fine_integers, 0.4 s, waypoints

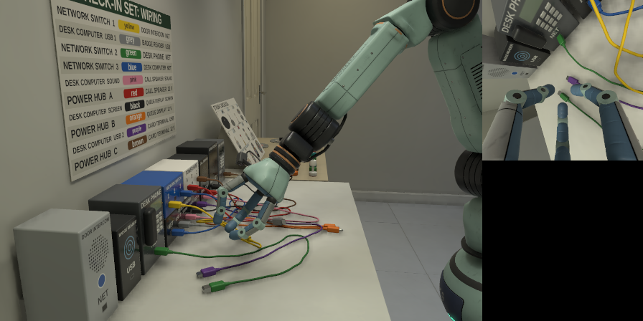R 510 224 96, 61 32 -72, -67 -27 -69, 30, tips 0 -23 146, 20 12 147, -20 11 147. Base. Camera 354 903 381, 18 -96 -22, -98 -19 -1
51021,22351,9630,-20354,13314,-4733,2994,0,-2287,14649,1980,1184,14678,-1989,1150,14692,0,0,0

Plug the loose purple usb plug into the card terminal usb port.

51723,22060,5178,-20166,10053,-4985,3011,0,-2327,14687,1980,1171,14699,-1987,1143,14697,11,-2,0
